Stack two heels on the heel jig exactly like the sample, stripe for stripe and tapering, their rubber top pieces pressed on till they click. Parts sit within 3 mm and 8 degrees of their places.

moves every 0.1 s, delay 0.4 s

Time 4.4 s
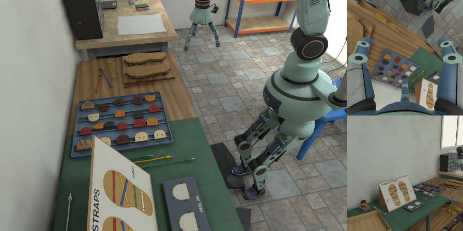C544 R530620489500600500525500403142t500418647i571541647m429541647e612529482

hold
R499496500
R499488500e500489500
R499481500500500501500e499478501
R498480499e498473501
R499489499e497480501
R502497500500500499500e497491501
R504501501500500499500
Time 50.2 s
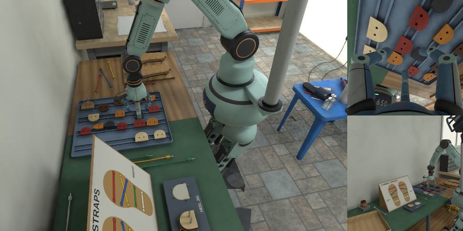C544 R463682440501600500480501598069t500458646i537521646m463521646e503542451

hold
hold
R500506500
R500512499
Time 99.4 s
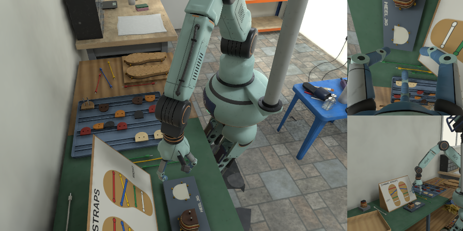C544 R499665362501600499402501521072t500456647i538522646m461522646e528539417

R473500546501515500500
R472500545501515500500
R470501546501515500500
R470501545501515500500
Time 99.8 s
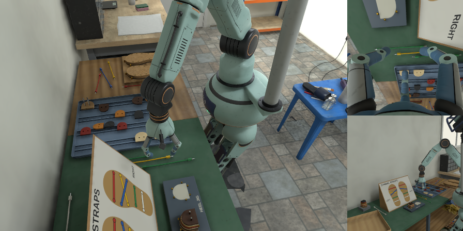C544 R488665383500600499410501543072t500456647i538522646m461522646e523535428

R470500545501515500500
R470500544501515501500
R470500543501515501500
R468500544501516500500
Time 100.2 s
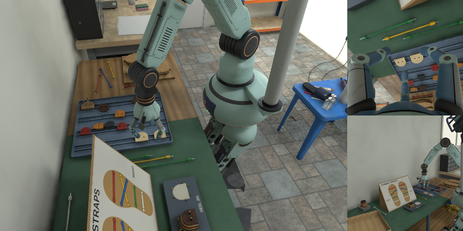C544 R474665405501600499424501565072t500456647i538522646m461522646e518534438

R467500545501516500500
R468500544501515500500
R469500544501515501500
R469502544501515501500
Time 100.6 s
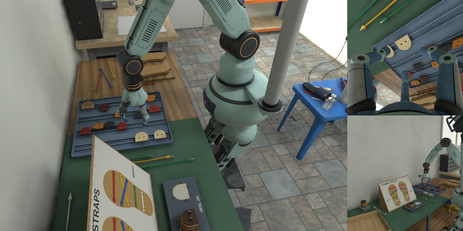C544 R462665422500600499438501579072t500456647i538522646m461522646e512536447

R470506542500514501500
R474515536500512500500
R480525528501510500500
R488531517501506501500
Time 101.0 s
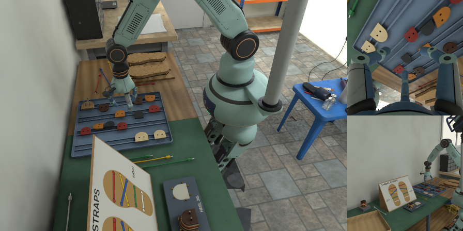C544 R448665441500600500458501591072t500456647i538522646m461522646e505539455

R494531508501503501500
R498524502
R499515500
R500508500
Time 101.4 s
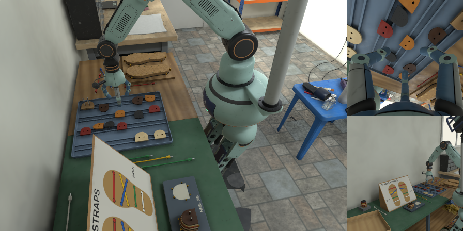C544 R438675456501600500475501597072t500456647i538522646m461522646e496547461

hold
hold
hold
hold
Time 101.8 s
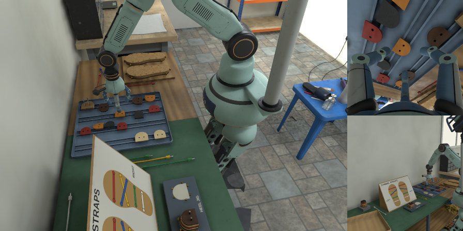C544 R437683457500600500476500597072t500456647i538522646m461522646e492552461

R500502499500501500500t500512500i490494500m510494500
R501504497500503500500
R501507496500505500500t500512500i490494500m510494500
R502508496500506500500t500505500i496497500m504498500
R501507497500506500500t500504500i496498500m504498500
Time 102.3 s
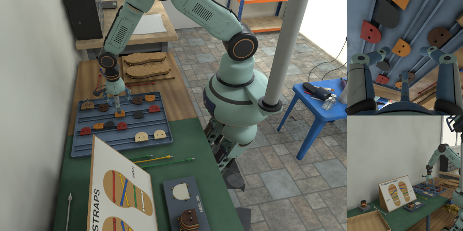C544 R437683456500600500476500597068t500459647i536521646m463521646e492552460

R501505498500504500500i498499500m502499500
R500503499t500508498i490494497m510494497
Rt500504499i496497499m504498499
R500501500t500498501i501500501m500500501
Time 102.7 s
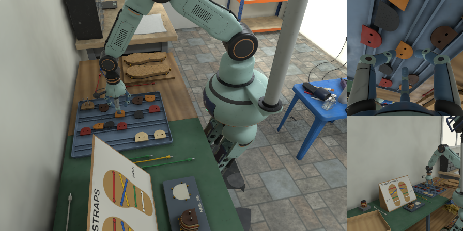C544 R438686455500600500484500599046t500470647i527516646m472516646e491554459

R500502500t500496501
R500507500i503502501
R500512500
R500512500
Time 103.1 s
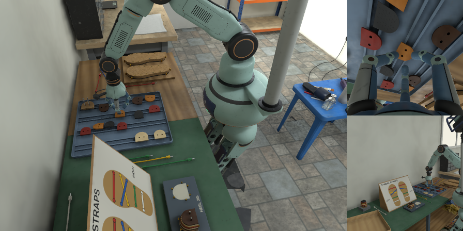C544 R438687454500600500486500599035t500475646i522512645m478513645e491555459

R500507500
R500503500
hold
Rm504498500
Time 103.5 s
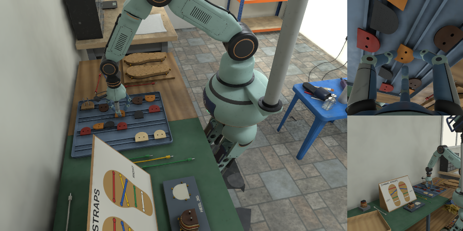C544 R438691454500600500485500599040t500472646i525514647m476514647e489557459

hold
Rm505497500
Rt500504499i495497498m505497498
Rt500506499i492496498m506496497
Rm507496497
Rt500505498i494496498m506497497
